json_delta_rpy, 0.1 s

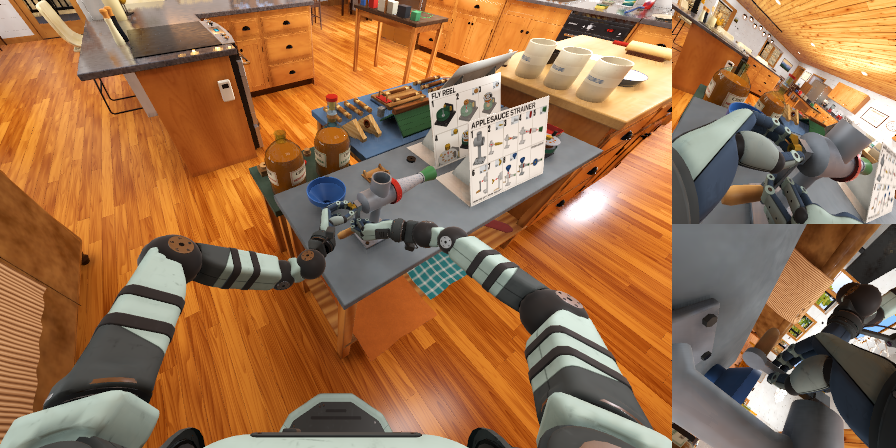R 622 -68 101, 83 49 -27, -51 86 0, 4, tips 14 31 105, 20 47 105, 6 48 105, -8 37 47. L 611 -41 169, 52 -85 -5, -85 -52 1, 11, tips 16 -26 105, 20 -51 105, 5 -49 105, -8 -36 47. Base. Head 0 50. Camera 133 -1 678, 64 0 -77, 0 -100 0

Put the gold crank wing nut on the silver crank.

{"right": {"grip": 0.00}, "left": {"grip": 0.24, "thumb": {"thumb_x": -0.6, "thumb_y": 2.8, "thumb_z": -0.5}, "index": {"index_x": 0.0, "index_y": -2.3, "index_z": -0.1}, "middle": {"middle_x": -0.1, "middle_y": -4.1, "middle_z": 0.0}, "ring": {"ring_x": 0.0, "ring_y": 0.5, "ring_z": 1.0}}}
